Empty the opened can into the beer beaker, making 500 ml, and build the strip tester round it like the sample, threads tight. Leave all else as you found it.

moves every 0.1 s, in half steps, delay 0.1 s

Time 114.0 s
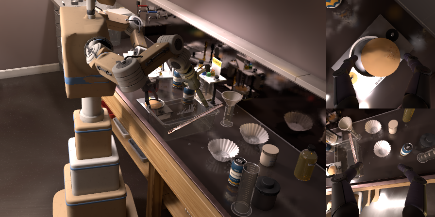C531 R555674571548582531529518406084t500449646i500550646e483627514 L506757699539591489472500404113t500565646i500436647e470662754

hold
hold
hold
hold
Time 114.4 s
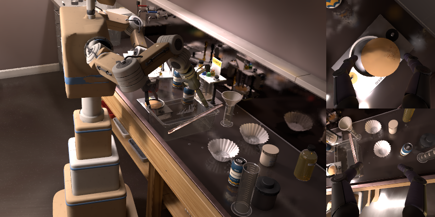C531 R555674571548582531529518406084t500449646i500550646e483627514 L506757699539591489472500404113t500565646i500436647e470662754

hold
hold
hold
hold
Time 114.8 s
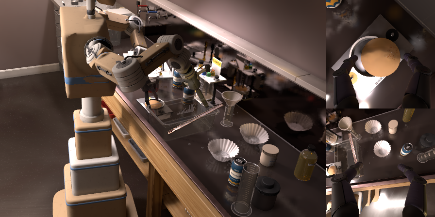C531 R555674571548582531529518406084t500449646i500550646e483627514 L506757699539591489472500404113t500565646i500436647e470662754

hold
Lt500495500i500505500
hold
Li500505500
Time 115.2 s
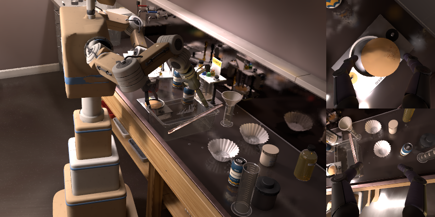C531 R555674571548582531529518406084t500449646i500550646e483627514 L506757699539591489472500404108t500562646i500438647e470662754

Lt500497500i500505500
Li500505500
Lt500498500i500505500
Lt500498500i500505500
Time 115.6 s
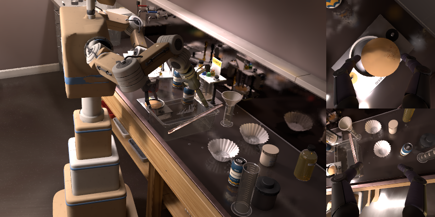C531 R555674571548582531529518406084t500449646i500550646e483627514 L506757699539591489472500404098t500558646i500444646e470662754

Lt500497500i500506500
Lt500501500i500501500
Lt500495501i500510501
Li500509501
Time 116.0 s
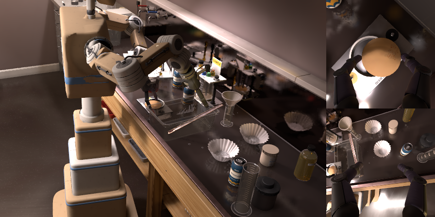C531 R555674571548582531529518406084t500449646i500550646e483627514 L506757699539591489472500404096t500558646i500446646e470662754

Lt500492501i500510501
hold
Li500509500
hold
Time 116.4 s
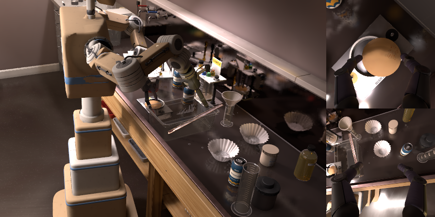C531 R554674571548582531529518406084t500449646i500550646e483627514 L506757699539591489472500404093t500557646i500448647e470662754

hold
hold
hold
hold
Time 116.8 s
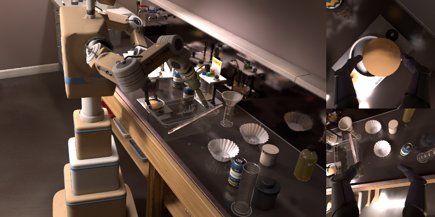C531 R554674571548582531529518406084t500449646i500550646e483627514 L506757699539591489472500404092t500557646i500448646e470662754

hold
hold
L498496501
L499492503
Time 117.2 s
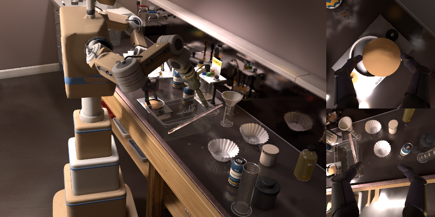C531 R554674571548582531529518406084t500449646i500550646e483627514 L506757699539591489472500404092t500557646i500448646e470662754

L499488507t500492500i500510500
L501486511t500493500i500509500
L501486517t500494500i500509500
L504488523t500493500i500509500
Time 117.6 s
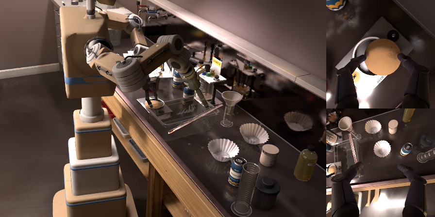C531 R555674571548582531529518406084t500449646i500550646e483627514 L506755700539591489472500404074t500548647i500458646e469660755

L505490524t500502499i500502500
L501492517t500499499i500505500
Lt500498500i500505500
L498498501t500495500
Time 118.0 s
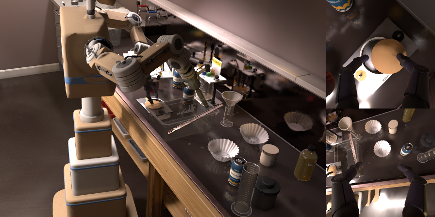C531 R554674571548582531529518406084t500449646i500550646e483627514 L507753704539591489472500404064t500545646i500465647e467658758

Lt500495500i500505500
Lt500495500i500505500
Lt500495500i500505500
Lt500495500i500505500
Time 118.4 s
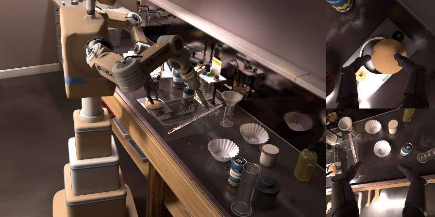C531 R555674571548582531529519406084t500449646i500550646e483627514 L507753704539591489472500404054t500540646i500470647e468658758

Lt500495500i500505500
Lt500495500i500505500
Lt500495500i500505500
Lt500495500i500505500
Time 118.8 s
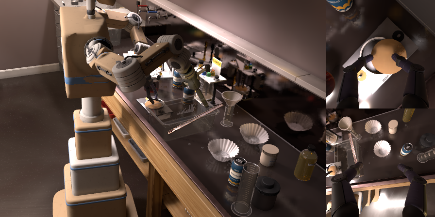C531 R555674571548582531529518406084t500449646i500550646e483627514 L507753704539591489472500404042t500534646i500476647e468658758

Lt500495500i500505500
Lt500495500i500505500
Lt500495500i500505500
Lt500495500i500505500
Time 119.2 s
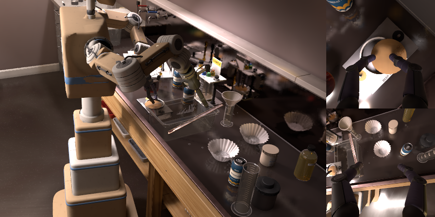C531 R555674571548582531529518406084t500449646i500550646e483627514 L507753704539591489472500404031t500528646i500481647e468658758

Lt500495500i500505500
Lt500495500i500505500
Lt500495500i500505500
Lt500495500i500505500
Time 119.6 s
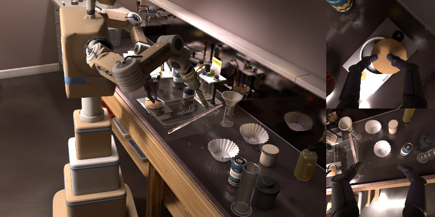C531 R555674571548582531529518406084t500449646i500550646e483627514 L507753704539591489472500404017t500521646i500487647e468658758

Lt500495500i500505500
Lt500495500i500505500
Lt500495500i500505500
Lt500495500i500505500
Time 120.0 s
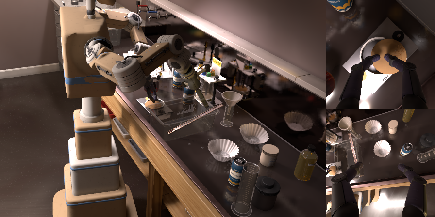C531 R555674571548582531529518406084t500449646i500550646e483627514 L507753704539591489472500404007t500516646i500492647e468658758

Lt500495500i500503500
Lt500495500
Lt500495500
Lt500495500
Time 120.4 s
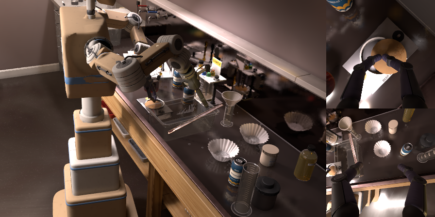C531 R555674571548582531529518406084t500449646i500550646e483627514 L507753704539591489472500404000t500510646i500495647e468658758

Lt500496498i500506497
Lt500490495i500515492
Lt500497498i500507497
hold
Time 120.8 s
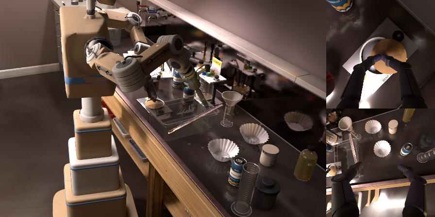C531 R555674571548582531529518406084t500449646i500550646e483627514 L507753704539591489472500404000t500508646i500496646e468658758

Lt500497499
Lt500497499i500505498
hold
hold
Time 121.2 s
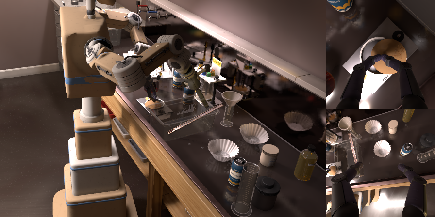C531 R555674571548582531529518406084t500449646i500550646e483627514 L507753704539591489472500404000t500509646i500496647e468658758

hold
hold
hold
Li500504498
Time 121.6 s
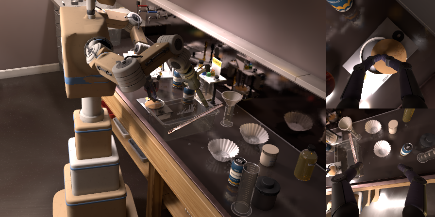C531 R555674571548582531529518406084t500449646i500550646e483627514 L507753704539591489472500404000t500509646i500496647e468658758

Lt500498498
hold
hold
hold
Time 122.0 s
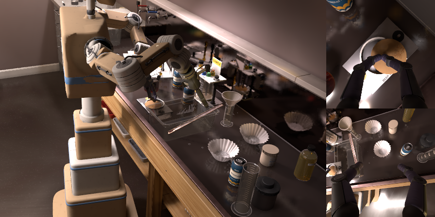C531 R555674571548582531529518406084t500449646i500550646e483627514 L507753704539591489472500404000t500509645i500496646e468658758

hold
hold
hold
hold
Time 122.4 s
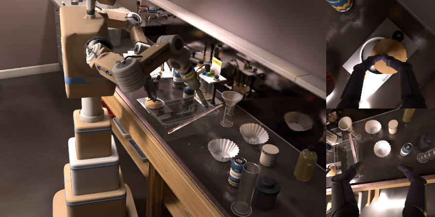C531 R555674571548582531529518406084t500449646i500550646e483627514 L507753704539591489472500404000t500509645i500496646e468658758

hold
hold
hold
hold
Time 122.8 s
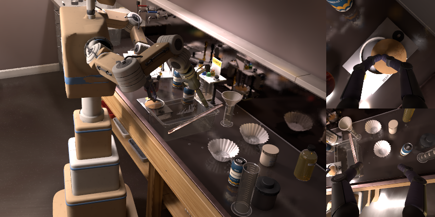C531 R555674571548582531529518406084t500449646i500550646e483627514 L507753704539591489472500404000t500509645i500496646e468658758

hold
hold
hold
hold
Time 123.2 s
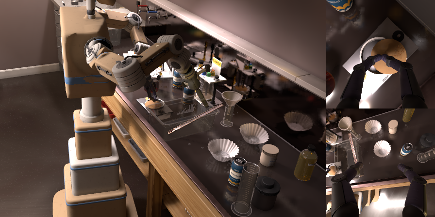C531 R555674571548582531529518406084t500449646i500550646e483627514 L507753704539591489472500404000t500509645i500496646e468658758

Li500503498
hold
hold
Lt500498499
